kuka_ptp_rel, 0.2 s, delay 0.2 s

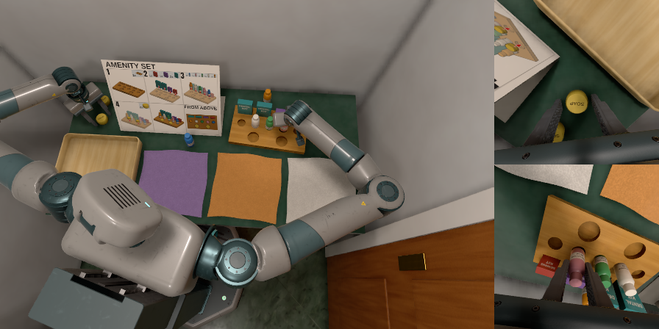R joints 83 49 -89 113 -110 71 -140, 641 -213 77, 34 17 -93, -44 90 0, 31. L joints 71 87 -84 119 -97 79 -80, 424 514 24, 0 0 -100, -92 39 0, 60. Torso joints 631. Base. Camera 57 -270 1161, 32 12 -94, 35 -94 0

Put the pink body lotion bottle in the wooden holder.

R: PTP_REL {A1 -0.34, A2 -0.14, A3 -0.11, A4 -0.14, A5 -0.38, A6 -0.24, A7 0.09}
R: GRIP(28.2)
